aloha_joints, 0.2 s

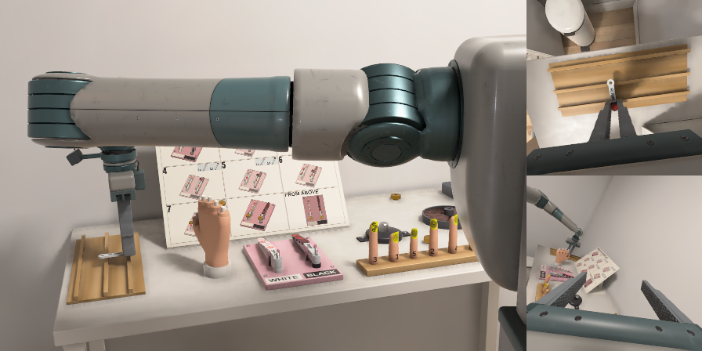R joints 36 25 -4 130 -94 70 -33, 546 -79 342, 35 94 -7, 87 -29 40, 128. L joints 42 94 -55 91 93 -77 -73, 409 720 41, 0 0 -100, 94 34 0, 15. Torso joints 622. Camera -738 311 498, 96 11 -26, 10 -99 -4
[0.741, 1.648, -0.964, 1.582, 1.625, -1.344, -1.282, 0.12, 0.636, 0.443, -0.067, 2.267, -1.642, 1.228, -0.577, 1.00, 0.622]

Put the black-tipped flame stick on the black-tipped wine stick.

[0.758, 1.658, -0.936, 1.586, 1.632, -1.390, -1.285, 0.00, 0.636, 0.443, -0.067, 2.267, -1.642, 1.228, -0.577, 1.00, 0.622]
